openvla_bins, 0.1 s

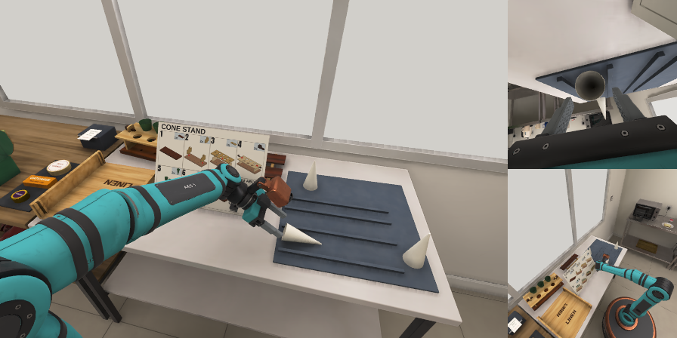R 82 170 822, 76 60 24, 23 -59 77, 69. Camera 700, 1 -79 -61

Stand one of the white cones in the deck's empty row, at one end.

127 128 128 127 128 128 159
